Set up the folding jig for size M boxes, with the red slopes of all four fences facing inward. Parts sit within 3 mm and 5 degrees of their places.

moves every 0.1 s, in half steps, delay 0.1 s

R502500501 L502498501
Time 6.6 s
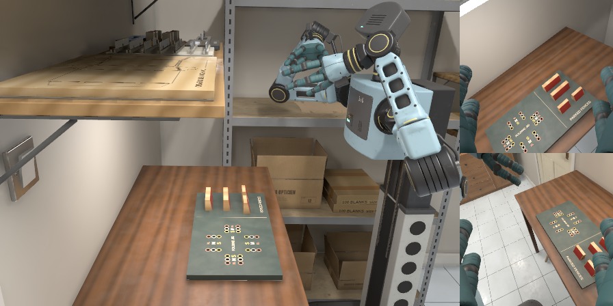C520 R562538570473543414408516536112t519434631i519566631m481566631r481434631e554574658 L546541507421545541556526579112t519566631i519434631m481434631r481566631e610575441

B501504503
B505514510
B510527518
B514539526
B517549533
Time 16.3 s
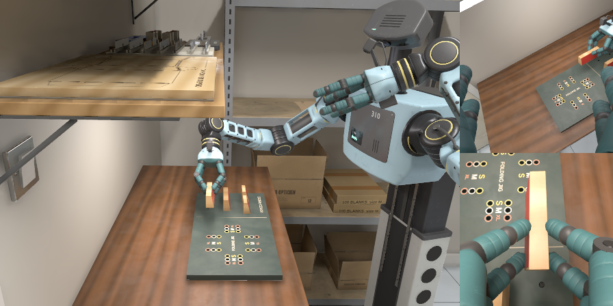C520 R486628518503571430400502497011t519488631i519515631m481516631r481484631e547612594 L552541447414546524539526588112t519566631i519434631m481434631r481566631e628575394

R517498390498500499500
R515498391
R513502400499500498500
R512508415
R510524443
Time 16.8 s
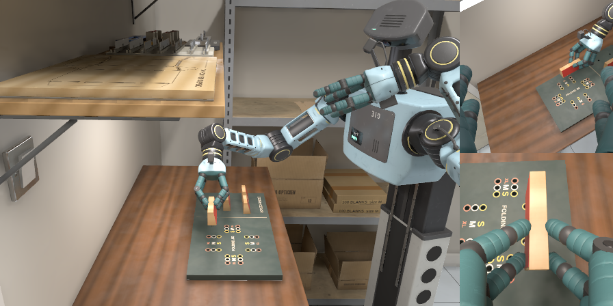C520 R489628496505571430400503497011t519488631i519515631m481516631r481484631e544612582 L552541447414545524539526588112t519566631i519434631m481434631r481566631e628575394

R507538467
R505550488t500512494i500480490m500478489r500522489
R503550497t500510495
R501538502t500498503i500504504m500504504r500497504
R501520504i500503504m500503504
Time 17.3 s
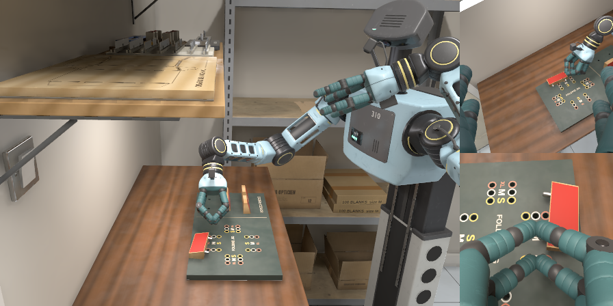C520 R490638489505571430400503497000t519494629i519506628m481506628r481494628e545614576 L552541447414545525539526588112t519566631i519434631m481434631r481566631e628575394

Rt500500502i500502503m500502503r500499503
Rt500503501i500498501m500498501r500503501
Rt500499500i500501500m500501500r500499500
R502492501t500483500i500515500m500515500r500485500
R502484501t500474500i500526500m500527500r500472500
R501464502t500464500i500536500m500536500r500464500
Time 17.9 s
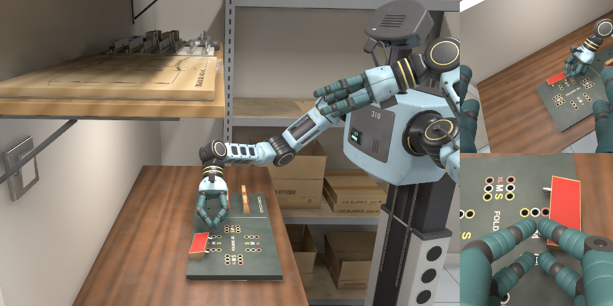C520 R490638489504571430400503497014t519485631i519515631m481514631r481486631e545614576 L552541447414545525539526588112t519566631i519434631m481434631r481566631e628575394

R501446504t500462500i500539500m500539500r500460500
R501444504t500470499i500533499m500533499r500467499
R502456501t500481499i500521499
R502474501m500511499
hold
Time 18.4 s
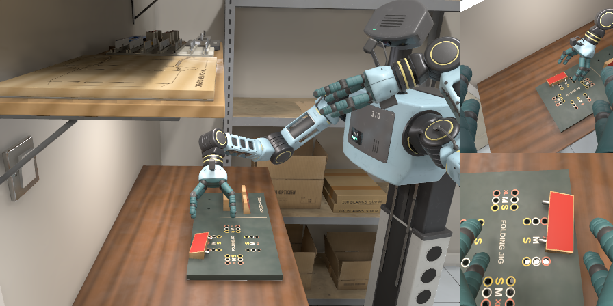C520 R490629489504571430400503497106t519439631i519561632m481560631r481440632e543611576 L552541447414545525539526588112t519566631i519434631m481434631r481566631e628575394

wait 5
R501498504
hold
hold
hold
hold
R502500506 B500501500
R503500510 B501502500
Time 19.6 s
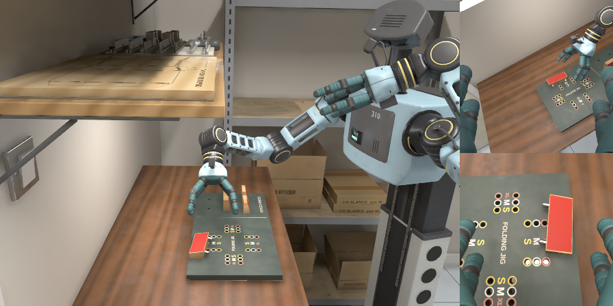C520 R490628489504571430400503497110t519437631i519563631m481563631r481437631e543611576 L552541447414545525539526588112t519566631i519434631m481434631r481566631e628575394

R503498511 B502503501
R502498514 B502504501
R503500518 B502506501
R504500522 B503507501
R506500525 B504508502
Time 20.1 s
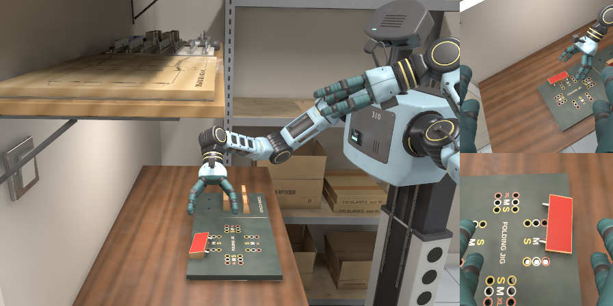C520 R490628489505571430400503497110t519437631i519563631m481563631r481437631e543612576 L552541444414546524539526588112t519566631i519434631m481434631r481566631e628575391

R502498529500502500500 B504508502
R504498532 B505509502
R505498536 B505511502
R505500538 B505512502
R505500538 B505512503
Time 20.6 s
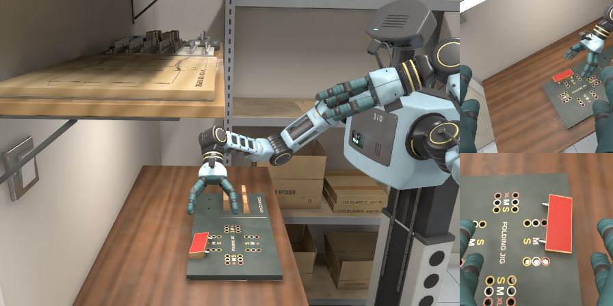C520 R490628490504571429400503497110t519437631i519563631m481563631r481437631e544613575 L552541438414546524538526589112t519566631i519434631m481434631r481566631e628575385

R506500540500502500500 B506513503
R505500544 B507514503
R506500546 B507514503
R506498546 B507514503
R506498548500502500500 B507515503
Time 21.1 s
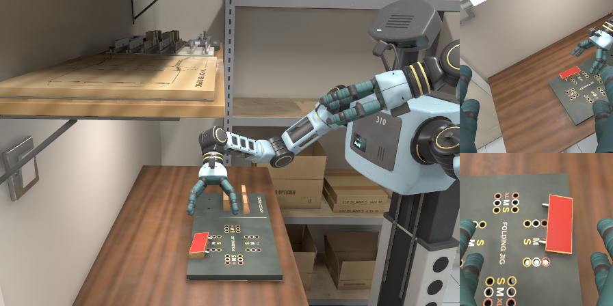C520 R490628489504571429400503497110t519437631i519563631m481563631r481437631e545614573 L551541429414545523537526589112t519566631i519434631m481434631r481566631e628575377

R507498550 B507515503
R507500550 B507515503
R506500548 B507515503
R507500550 B507515503
R504500549500502500500 B507515503
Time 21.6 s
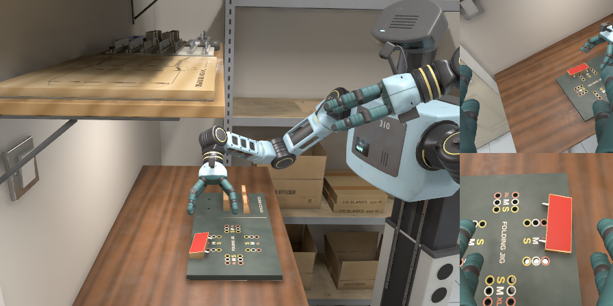C520 R490628490504571429400503497110t519437631i519563631m481563631r481437631e546615571 L551541420414545522536526589112t519566631i519434631m481434631r481566631e628575370

R506500548 B507515503
R506500548 B507515503
R508498546500502500500 B506514503
R505500544 B506513503
R505498543 B506513503
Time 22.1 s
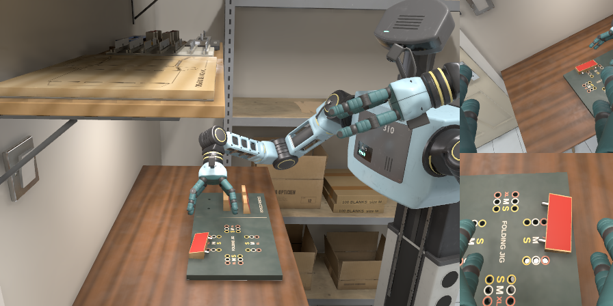C520 R490628490504571429400503497110t519437631i519563631m481563631r481437631e548614569 L551541409413545521535526590112t519566631i519434631m481434631r481566631e629575360

R505500543 B506513503
R505500538 B505512503
R507500536 B505511502
R506500534502502499500 B505510502
R505498532 B504509502
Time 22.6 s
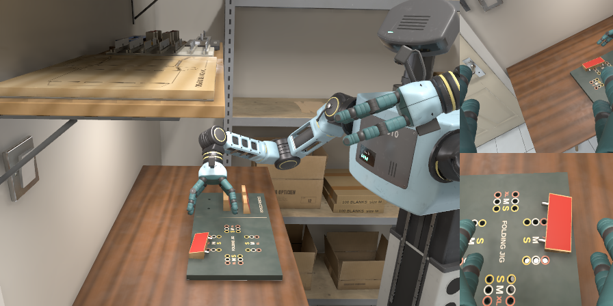C520 R490628490504571429400503497110t519437631i519563631m481563631r481437631e550613566 L551541402413545520534526590112t519566631i519434631m481434631r481566631e629575353

R504500526 B504507502
R503498524 B503506501
R502500520 B503506501
R503500518 B502505501
R503498511 B502503501
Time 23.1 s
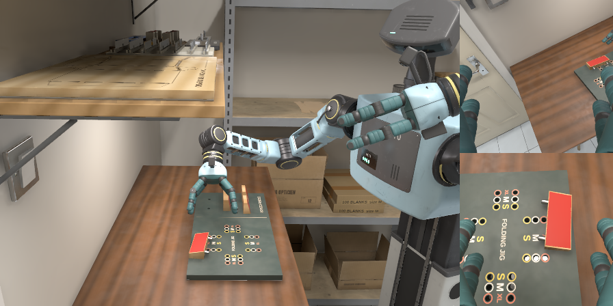C520 R490628491504571430400503497110t519437631i519563631m481563631r481437631e551613565 L551541397413545519534526590112t519566631i519434631m481434631r481566631e630575349

R502498508 B501502500
hold
R501500504
hold
hold
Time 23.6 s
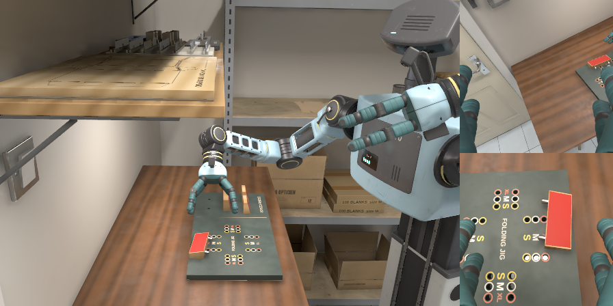C520 R490628491504571430400503497110t519437631i519563631m481563631r481437631e551612565 L551541396413545519534526590112t519566631i519434631m481434631r481566631e630575348

hold
R502498499502502499500
R499498498504506501500
R496498495511518501500
R495498491519528501500
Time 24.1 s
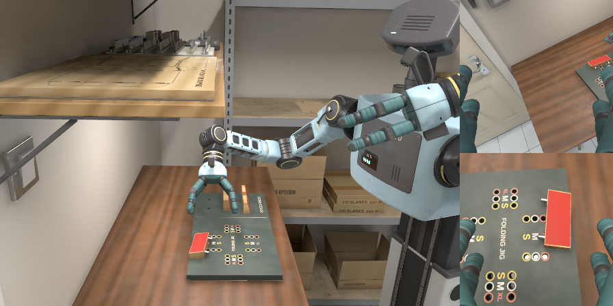C520 R489628491501573432400503501110t519437631i519563631m481563631r481437631e551612565 L551541396413545519534526590112t519566631i519434631m481434631r481566631e630575348

R492496488529538498500
R491496484534544496500
R488496483539546492500
R486498481540548488500
R484496482541550483500
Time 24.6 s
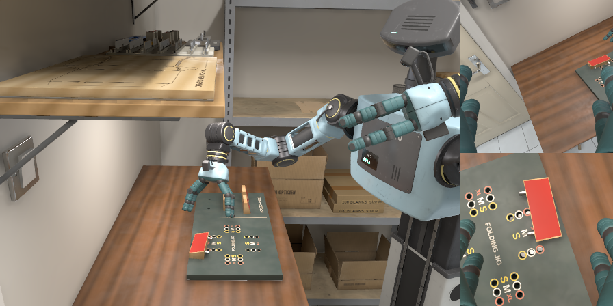C520 R486628488487589456406503534110t519437631i519563631m481563631r481437631e544609561 L551541396413545519534526590112t519566631i519434631m481434631r481566631e630575348

R486496481538550482500
R486494481536548481500e440472435
R486496481533548479500e441458443
R485496484529548479500e445450450
R485498484523548480500e453448454
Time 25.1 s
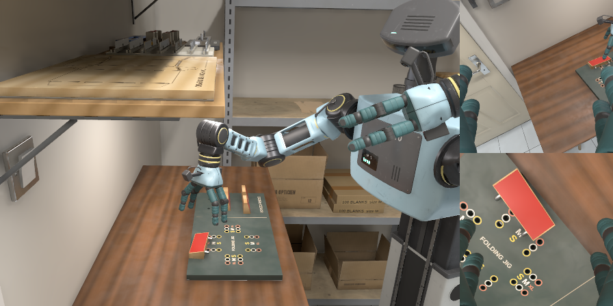C520 R483628484490598485424502565110t519437631i519563631m481563631r481437631e533605549 L551541396413545519534526590112t519566631i519434631m481434631r481566631e630575348

R485498484518548482500e461450460
R485498486514548483500e466452464
R485498486510550486500e471456467
R485498486509550487500e474456470
R485500486505548488500e480460475
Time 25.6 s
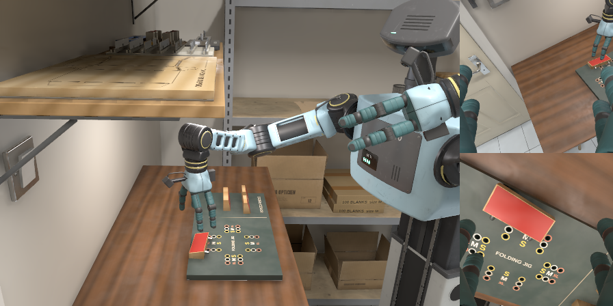C520 R479628480503600501458501591110t519437631i519563631m481563631r481437631e523592539 L551541396413545519534526590112t519566631i519434631m481434631r481566631e630575348

R483498486505548488500e482464468
R484498488504548486500
R484498488504548484500
R486500490502544485500
R488502489500538485500
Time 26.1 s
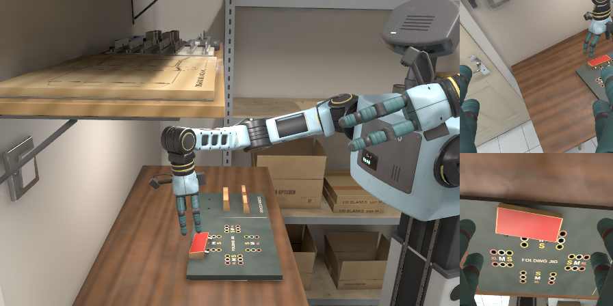C520 R475628477514599501492500600110t519437631i519563631m481563631r481437631e520587532 L551541396413545519534526590112t519566631i519434631m481434631r481566631e630575348

R493510492499526490500
R497518497500516492500
R500528500
R501534502
R501528504
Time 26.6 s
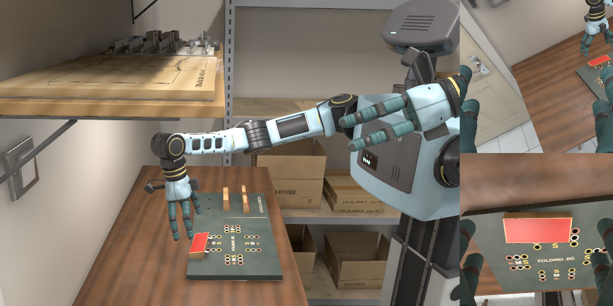C520 R474633476521598498508500600110t519437631i519563631m481563631r481437631e520587526 L551541396413545519534526590112t519566631i519434631m481434631r481566631e630575348

R501518504
hold
hold
R502500501
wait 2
R503504503t500502501i500496501m500496501r500504501
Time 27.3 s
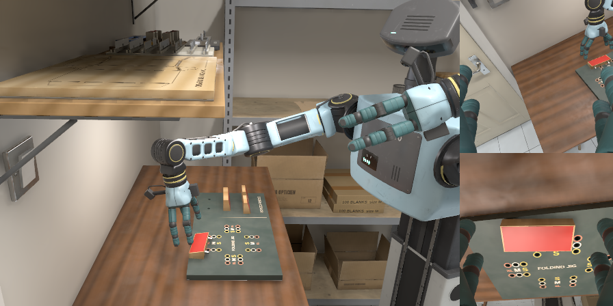C520 R474635476521598498508500600110t519437631i519563631m481563631r481437631e521588526 L551541396413545519534526590112t519566631i519434631m481434631r481566631e630575348

R503510503t500509502i500487503m500487503r500514503
R502528506t500503501i500495502m500495502r500505502
R501544504t500509502i500486503m500486503r500514503
R503556503t500500499i500499500m500499500r500501500
R502556501t500506501i500489501m500489501r500511501
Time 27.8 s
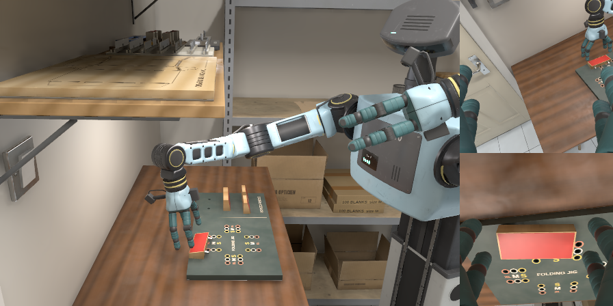C520 R474641476521598498508500600091t519445633i519552634m481552634r481448634e522590526 L551541396413545519534526590112t519566631i519434631m481434631r481566631e630575348

R502544501t500494498i500509497m500509497r500491497
R502528501r500491497
Rm500507497r500492497
Rt500498499m500504498r500496498
Rm500501500r500499500
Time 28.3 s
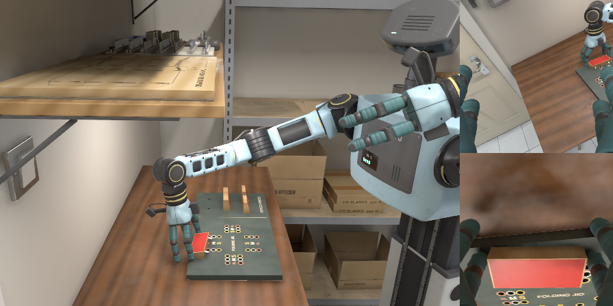C520 R474649476521598498508500600102t519440631i519559632m481560631r481440631e522593525 L551541396413545519534526590112t519566631i519434631m481434631r481566631e630575348

R503498503
hold
Rt500505500i500496500m500495500r500506500
R501500502r500505500
Rt500505500i500496500r500505500
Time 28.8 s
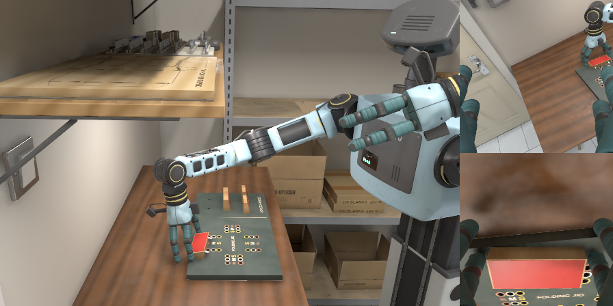C520 R474648476521598498508500600102t519441631i519559631m481560631r481441631e523593525 L551541396413545519534526590112t519566631i519434631m481434631r481566631e630575348

Rt500504500i500496500m500496500r500504500
Rt500501500i500499500m500499500r500502500
Rt500503501i500495501m500493501r500507501
Rt500506501i500491502m500489502r500511502
Ri500491501m500489502
R501498502
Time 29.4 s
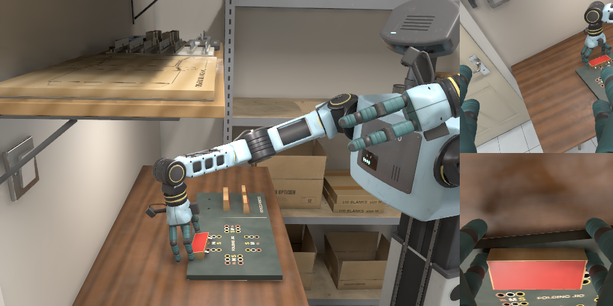C520 R474649476521598498508500600083t519450632i519549633m481555631r481446631e523593525 L551541396413545519534526590112t519566631i519434631m481434631r481566631e630575348

R501496502i500497500
R501492502t500495499i500506498m500497500r500502500
R502484501t500495499
R503472503499500502500m500496499
R506460505500500508500r500504500
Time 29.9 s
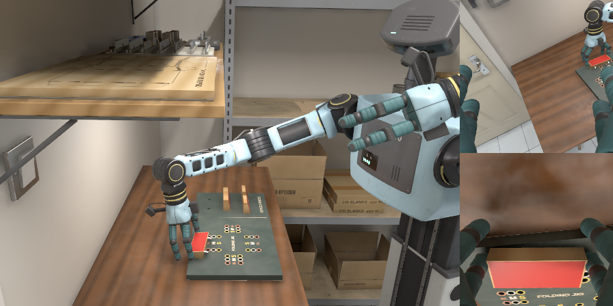C520 R474648476521598498508500600084t519449631i519549632m481555631r481445631e522592525 L551541396413545519534526590112t519566631i519434631m481434631r481566631e630575348

R508452506500498515500m500495500
R512450505501498525500r500505500e500496548
R514454506502498533500m500495501
R519466507501498539500m500494501r500506500
R519478509502498541500
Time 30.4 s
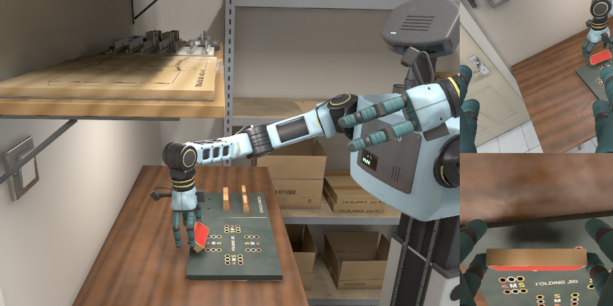C520 R475637477503600500507500600088t519448631i519552631m481554630r481445630e523592537 L551541396413545519534526590112t519566631i519434631m481434631r481566631e630575348

R521486508503496543500m500493501r500507501
R519490507503496543500
R521494506501496544500m500493502
R521494506501498544500m500492502r500508502
R521494508501498544500
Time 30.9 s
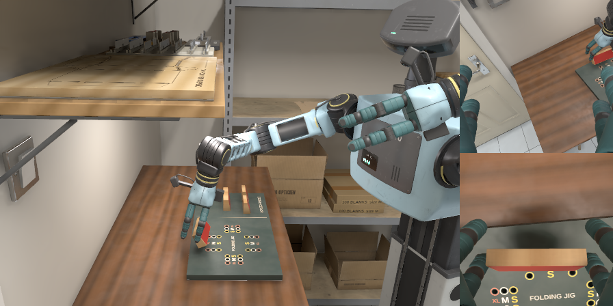C520 R478634478469595501504500600088t519448631i519552631m481554630r481446630e527594548 L551541396413545519534526590112t519566631i519434631m481434631r481566631e630575348

R521494506501498544500m500491502
R521496508500496542500r500509501e521518527
R523498508500496542500e527530521
R523498508501498544500m500491501e536544516
R521496508501498544500m500490501r500510502e541552512
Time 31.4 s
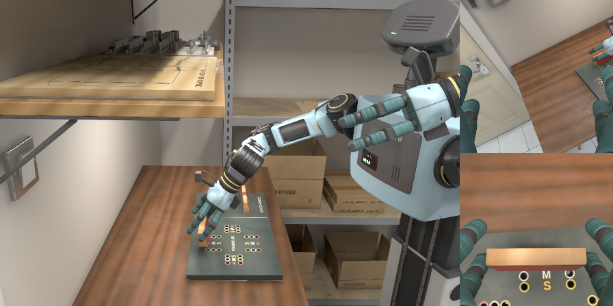C520 R482633479441581500502501600088t519448631i519552631m481554631r481446631e531598554 L551541396413545519534526590112t519566631i519434631m481434631r481566631e630575348

R521498508501498544500e545554511
R521498508501498546500m500489501e550552512
R521500508499498546500r500511501e552550513
R521502508499498546500e556548512
R519506509499498546500r500512501e560546513
